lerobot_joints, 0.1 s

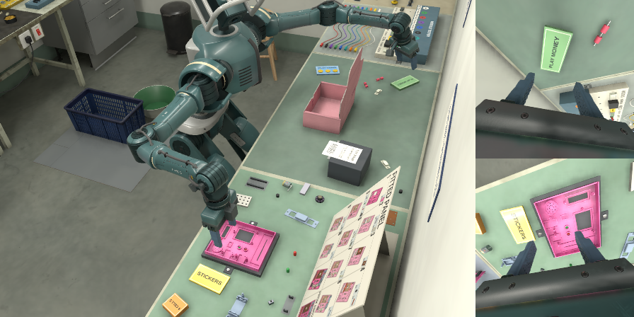R joints 98 100 -85 83 89 -98 -13, 307 -642 107, 7 0 -100, 7 100 1, 70. L joints 90 41 -83 60 65 -89 69, 634 411 101, 24 32 -92, -79 61 1, 70. Torso joints 281. Base. Camera 703 -1314 1082, -33 66 -67, 92 40 -6
{"right_j1.pos": 97.7, "right_j2.pos": 99.9, "right_j3.pos": -85.3, "right_j4.pos": 83.2, "right_j5.pos": 88.7, "right_j6.pos": -98.0, "right_j7.pos": -12.6, "right_grip.pos": 64, "left_j1.pos": 90.4, "left_j2.pos": 41.4, "left_j3.pos": -82.9, "left_j4.pos": 59.7, "left_j5.pos": 64.6, "left_j6.pos": -88.8, "left_j7.pos": 69.1, "left_grip.pos": 64, "t1.pos": 281.0, "forward.pos": 0.0, "left.pos": 0.0, "turn_left.pos": 0.0}

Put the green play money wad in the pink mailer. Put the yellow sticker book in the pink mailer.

{"right_j1.pos": 96.1, "right_j2.pos": 95.8, "right_j3.pos": -84.6, "right_j4.pos": 67.8, "right_j5.pos": 86.6, "right_j6.pos": -96.4, "right_j7.pos": -23.1, "right_grip.pos": 64, "left_j1.pos": 90.4, "left_j2.pos": 39.6, "left_j3.pos": -83.0, "left_j4.pos": 57.4, "left_j5.pos": 64.0, "left_j6.pos": -88.3, "left_j7.pos": 69.8, "left_grip.pos": 64, "t1.pos": 280.8, "forward.pos": -0.2, "left.pos": 0.2, "turn_left.pos": 0.0}
